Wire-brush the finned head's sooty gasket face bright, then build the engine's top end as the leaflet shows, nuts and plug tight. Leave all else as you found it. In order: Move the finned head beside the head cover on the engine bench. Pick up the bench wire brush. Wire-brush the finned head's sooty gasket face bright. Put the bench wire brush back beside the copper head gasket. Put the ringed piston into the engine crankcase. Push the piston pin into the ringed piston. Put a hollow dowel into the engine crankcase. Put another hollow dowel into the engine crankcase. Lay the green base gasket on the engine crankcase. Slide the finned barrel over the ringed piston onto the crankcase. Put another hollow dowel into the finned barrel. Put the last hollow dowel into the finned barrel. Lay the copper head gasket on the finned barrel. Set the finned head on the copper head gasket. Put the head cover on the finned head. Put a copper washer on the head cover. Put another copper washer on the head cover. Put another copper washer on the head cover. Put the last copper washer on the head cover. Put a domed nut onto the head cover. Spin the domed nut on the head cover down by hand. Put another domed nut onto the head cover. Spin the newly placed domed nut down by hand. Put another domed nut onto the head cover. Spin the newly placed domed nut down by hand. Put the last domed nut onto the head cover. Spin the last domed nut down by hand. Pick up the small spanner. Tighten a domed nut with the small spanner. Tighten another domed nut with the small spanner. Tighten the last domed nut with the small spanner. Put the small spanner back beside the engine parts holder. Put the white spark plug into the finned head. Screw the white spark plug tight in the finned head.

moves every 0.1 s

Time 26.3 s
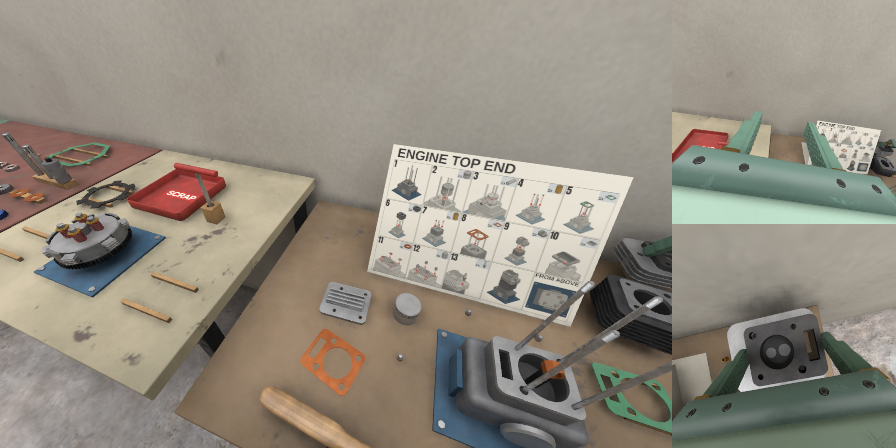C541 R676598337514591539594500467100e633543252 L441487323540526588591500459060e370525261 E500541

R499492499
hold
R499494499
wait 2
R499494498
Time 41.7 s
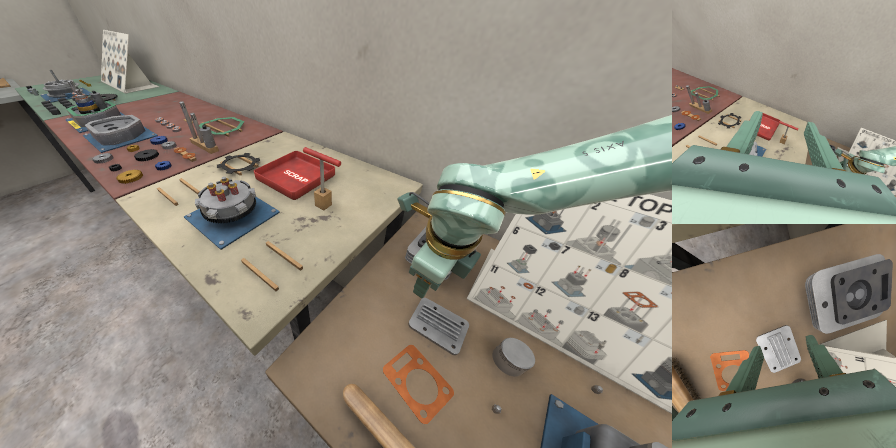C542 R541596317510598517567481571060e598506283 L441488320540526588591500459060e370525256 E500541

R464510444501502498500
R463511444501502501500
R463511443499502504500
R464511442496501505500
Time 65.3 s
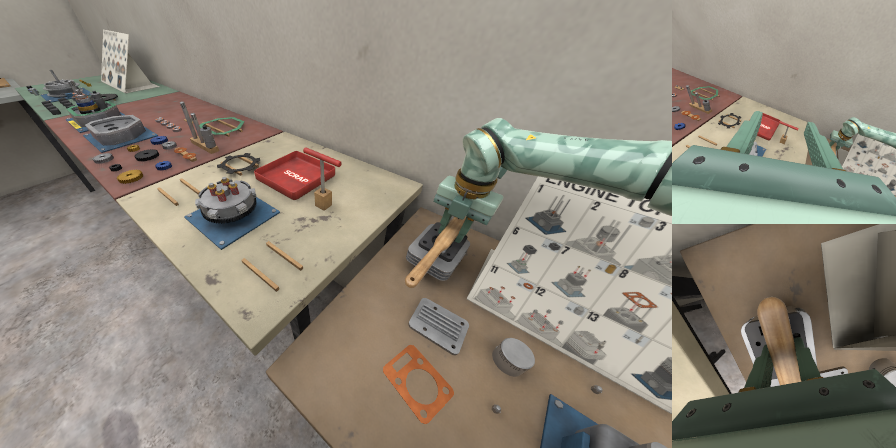C542 R565601353500600501575501434029e603529287 L441488320540526588591500459060e370525256 E500541

R473503479
R459503510
R467503536
R496503535
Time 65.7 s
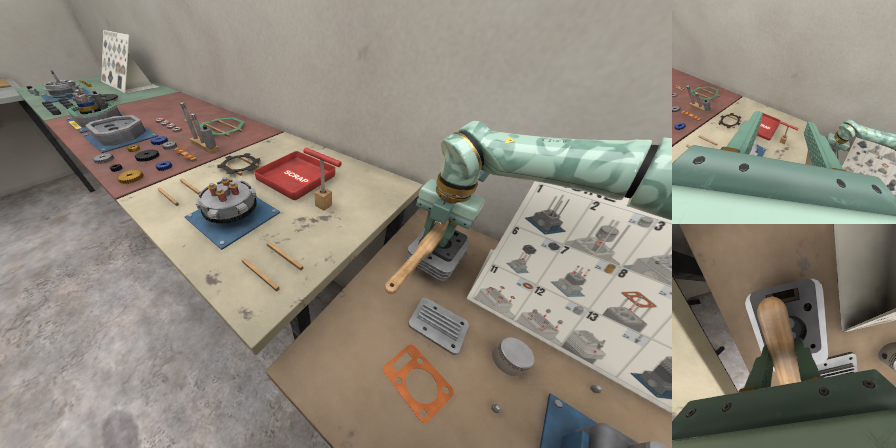C542 R555601350501600500575499434029e595530292 L441488320540526588591500459060e370525256 E500541

R530503515
R544503487
R536503461
R507503460
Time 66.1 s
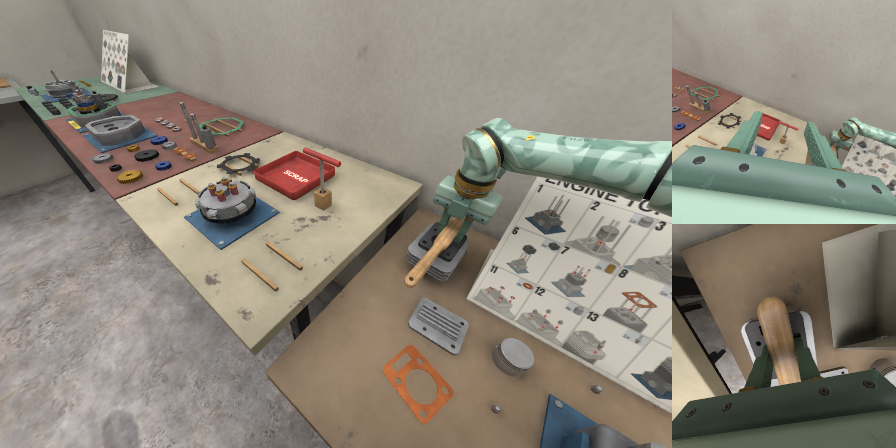C542 R565601351500600501575501434029e603530286 L441488320540526588591500459060e370525256 E500541

R472503480
R458503510
R467503535
R496503535
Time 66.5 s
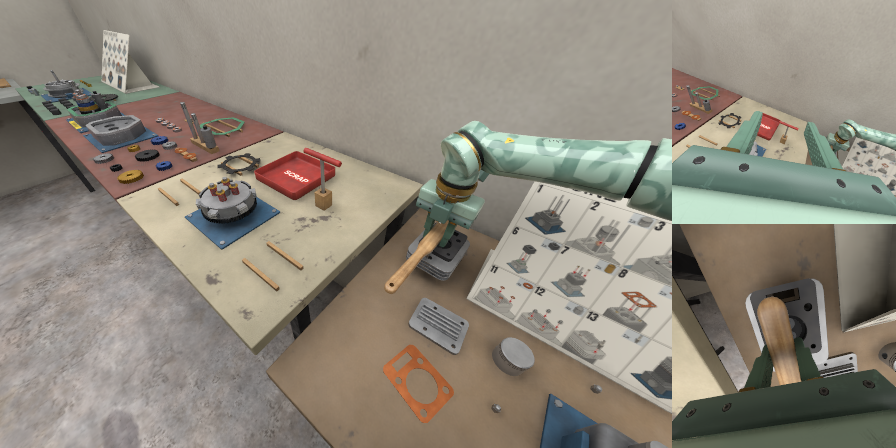C542 R554601353501600500576499434029e595530292 L441488320540526588591500459060e370525256 E500541

R530503515
R544503487
R536503461
R507503460
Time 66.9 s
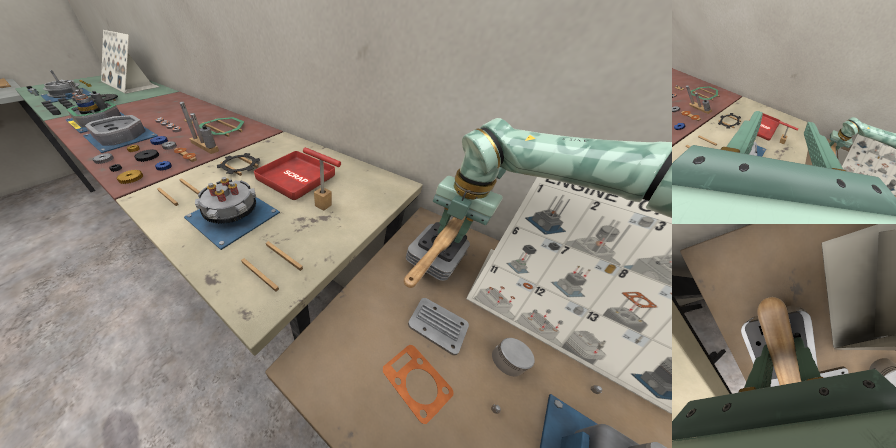C542 R565601351500600501575501434029e603530287 L441488320540526588591500459060e370525256 E500541

R472503480
R458503510
R467503535
R497503535
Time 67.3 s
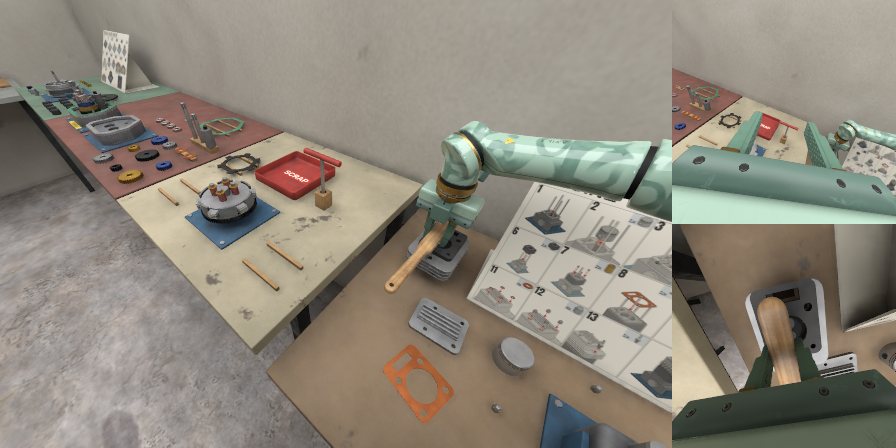C542 R554601353501600500576499434030e595530292 L441488320540526588591500459060e370525256 E500541

R530503515
R544503486
R536503461
R507503460
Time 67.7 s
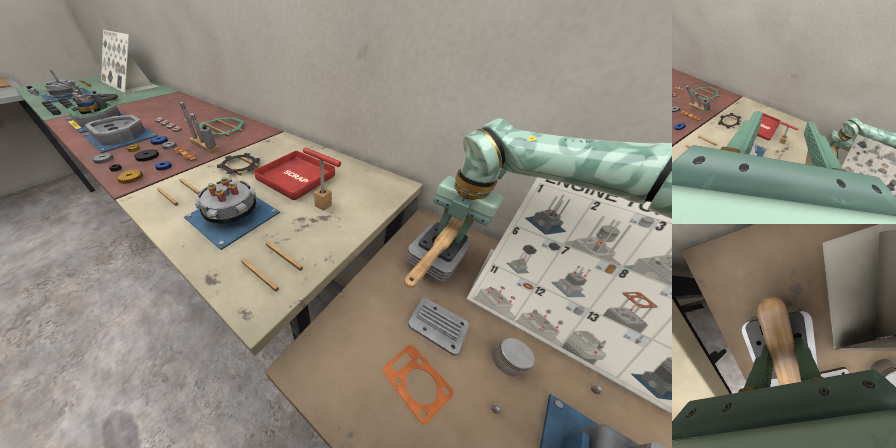C542 R564601353499600501575501434030e604530286 L441488320540526588591500459060e370525256 E500541

R472502480
R458502510
R467503535
R496503535
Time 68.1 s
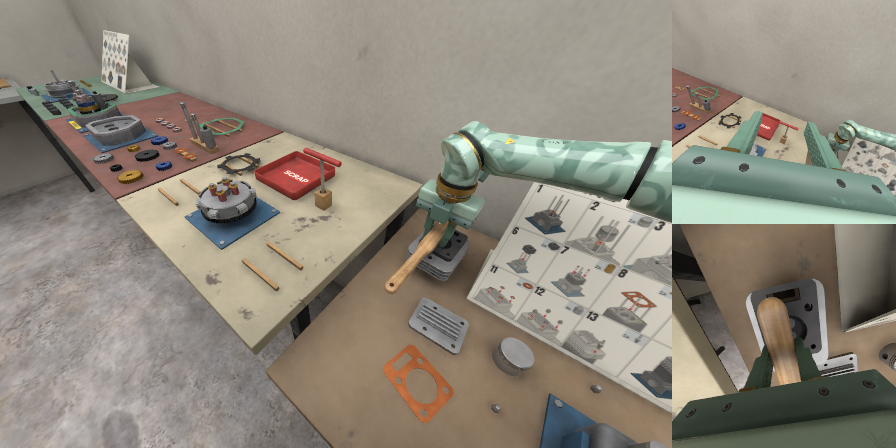C542 R554601353501600500576499434030e595531292 L441488320540526588591500459060e370525256 E500541

R529503515
R544503487
R536503461
R506503460
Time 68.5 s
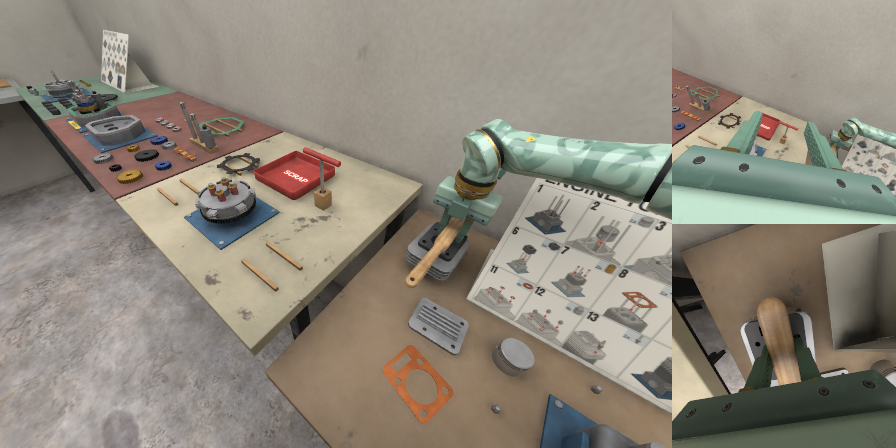C542 R565601351500600501575501434030e603531286 L441488320540526588591500459060e370525256 E500541

R472503480
R458502510
R467502535
R495503535
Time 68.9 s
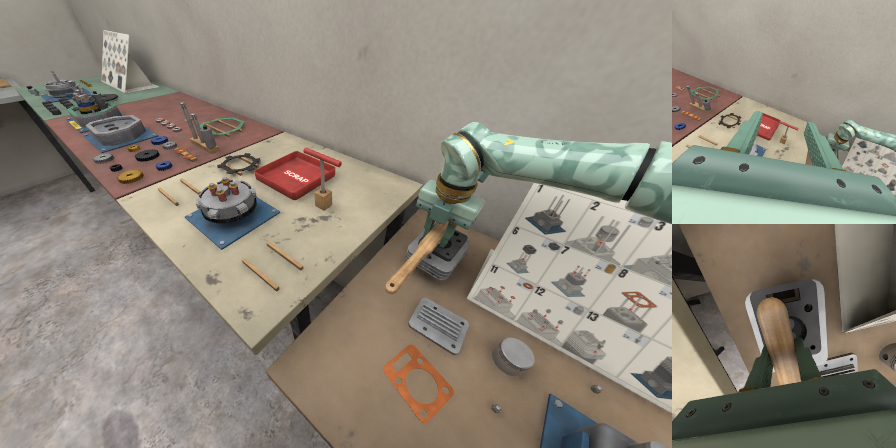C542 R554602353501600500576499434030e595531292 L441488320540526588591500459060e370525256 E500541

R529503514
R544503486
R536503462
R506503460
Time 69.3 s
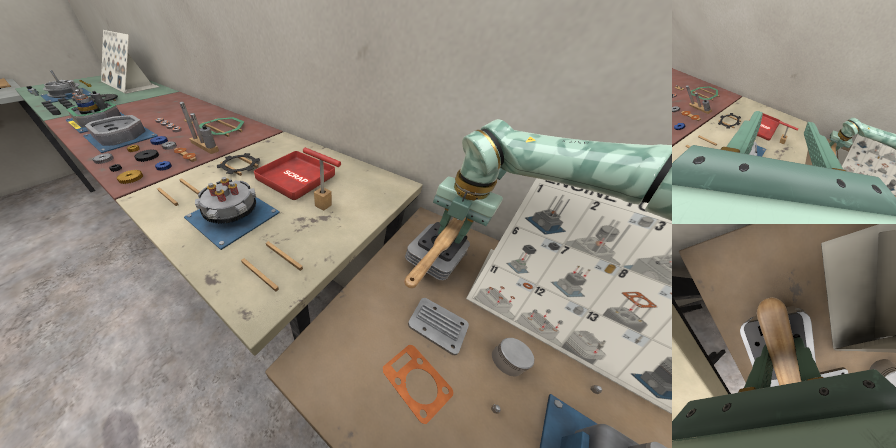C542 R564602353500600501575501434030e604531286 L441488320540526588591500459060e370525256 E500541

R472503480
R458503510
R467503536
R495503535
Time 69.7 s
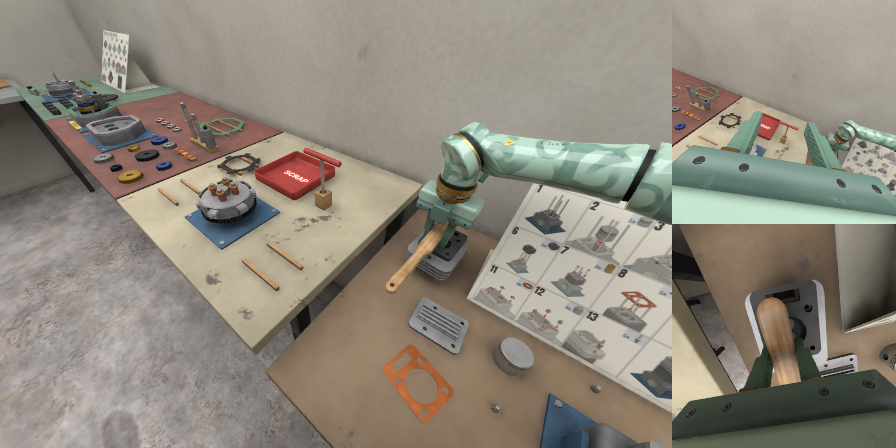C542 R555602351501600500576500434030e595531292 L441488320540526588591500459060e370525256 E500541

R529503514
R544503486
R536503461
R506503460
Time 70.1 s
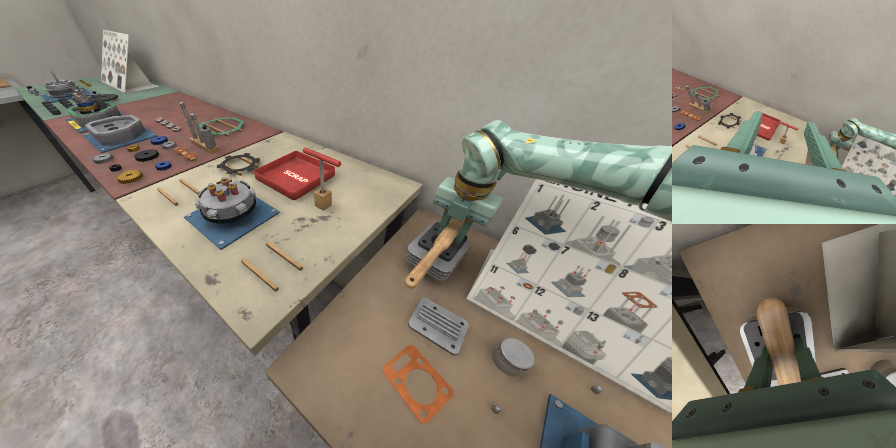C542 R566602351500600501575501434030e604531286 L441488320540526588591500459060e370525256 E500541

R472503480
R458503510
R467502536
R496502535
